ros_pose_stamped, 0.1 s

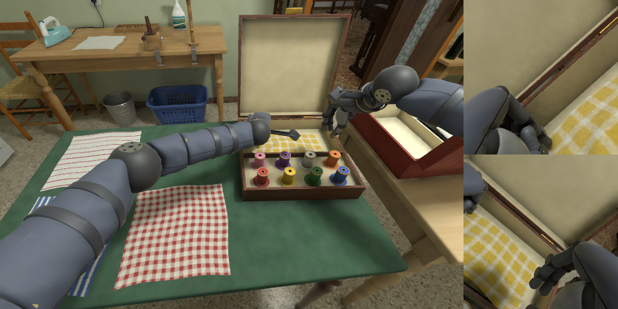R 633 -272 928, 0 0 -100, 99 13 0, 17, tips 15 31 124, 24 63 126, 6 63 125, -10 40 66, -22 39 60. L 740 -90 820, 37 -6 -93, -92 14 -37, 0, tips 21 -44 81, 17 -48 125, 6 -44 74, -10 -40 67, -22 -39 60. Base. Head 2 45. Camera 131 2 1321, 71 2 -71, 3 -100 0
right_pose: {position: {x: 0.6327, y: -0.2722, z: 0.9277}, orientation: {x: 0.658, y: 0.753, z: 0.000, w: 0.001}}
right_gripper: {position: 0.0172}
right_thumb: {thumb_x: 0.0153, thumb_y: 0.0307, thumb_z: 0.1239}
right_index: {index_x: 0.0236, index_y: 0.0630, index_z: 0.1256}
right_middle: {middle_x: 0.0064, middle_y: 0.0628, middle_z: 0.1251}
right_ring: {ring_x: -0.0097, ring_y: 0.0404, ring_z: 0.0659}
right_little: {little_x: -0.0215, little_y: 0.0388, little_z: 0.0596}
left_pose: {position: {x: 0.7400, y: -0.0897, z: 0.8204}, orientation: {x: -0.641, y: 0.744, z: -0.145, w: 0.123}}
left_gripper: {position: 0.0000}
left_thumb: {thumb_x: 0.0214, thumb_y: -0.0443, thumb_z: 0.0806}
left_index: {index_x: 0.0172, index_y: -0.0479, index_z: 0.1245}
left_middle: {middle_x: 0.0061, middle_y: -0.0440, middle_z: 0.0743}
left_ring: {ring_x: -0.0097, ring_y: -0.0404, ring_z: 0.0666}
left_little: {little_x: -0.0223, little_y: -0.0390, little_z: 0.0599}
base: {forward: 0.0000, left: 0.0000, turn_left: 0.000}
head: {pan: 0.035, tilt: 0.787}

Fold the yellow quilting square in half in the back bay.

right_pose: {position: {x: 0.6328, y: -0.2724, z: 0.9276}, orientation: {x: 0.658, y: 0.753, z: 0.000, w: 0.001}}
right_gripper: {position: 0.0175}
right_thumb: {thumb_x: 0.0153, thumb_y: 0.0304, thumb_z: 0.1239}
right_index: {index_x: 0.0241, index_y: 0.0633, index_z: 0.1248}
right_middle: {middle_x: 0.0058, middle_y: 0.0635, middle_z: 0.1251}
right_ring: {ring_x: -0.0098, ring_y: 0.0399, ring_z: 0.0663}
right_little: {little_x: -0.0214, little_y: 0.0388, little_z: 0.0597}
left_pose: {position: {x: 0.7349, y: -0.0898, z: 0.8202}, orientation: {x: -0.641, y: 0.744, z: -0.144, w: 0.123}}
left_thumb: {thumb_x: 0.0213, thumb_y: -0.0442, thumb_z: 0.0807}
left_index: {index_x: 0.0170, index_y: -0.0482, index_z: 0.1244}
left_middle: {middle_x: 0.0059, middle_y: -0.0433, middle_z: 0.0750}
left_ring: {ring_x: -0.0097, ring_y: -0.0404, ring_z: 0.0665}
left_little: {little_x: -0.0223, little_y: -0.0391, little_z: 0.0600}
base: {forward: -0.0001, left: 0.0000, turn_left: 0.000}
